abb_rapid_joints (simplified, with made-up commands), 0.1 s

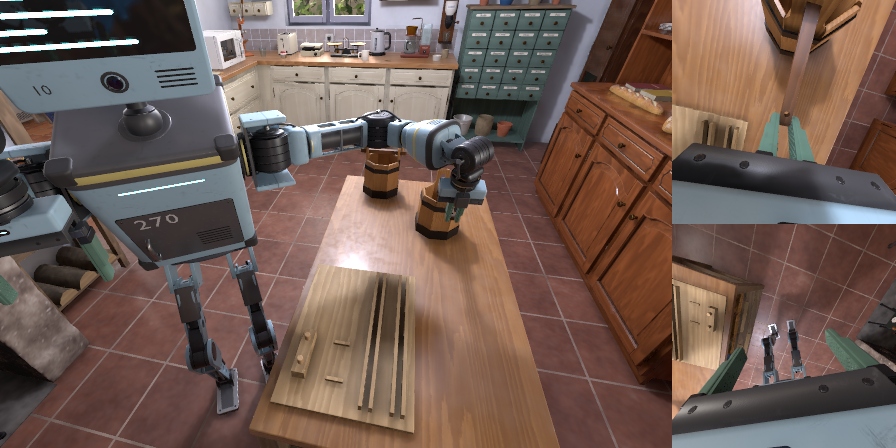R joints 127 27 -67 103 -70 115 -98, 417 -113 1184, 0 0 -100, 0 -100 0, 110. L joints 122 103 -93 90 -99 103 -44, 271 699 983, -15 8 -98, 49 87 0, 14. Torso joints 435. Base. Camera 836 159 1510, -75 26 -61, 34 94 -2
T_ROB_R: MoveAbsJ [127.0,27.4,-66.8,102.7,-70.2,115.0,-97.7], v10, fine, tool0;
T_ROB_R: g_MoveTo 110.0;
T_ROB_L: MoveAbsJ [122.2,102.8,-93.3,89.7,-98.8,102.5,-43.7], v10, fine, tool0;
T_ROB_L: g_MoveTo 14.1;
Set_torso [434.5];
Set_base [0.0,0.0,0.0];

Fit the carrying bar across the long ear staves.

T_ROB_R: MoveAbsJ [126.9,27.5,-66.9,102.7,-70.2,115.0,-97.7], v10, fine, tool0;
T_ROB_L: MoveAbsJ [122.6,105.9,-93.0,89.6,-99.8,102.6,-47.1], v200, fine, tool0;
T_ROB_L: g_MoveTo 0.0;
Set_base [0.1,0.0,0.0];
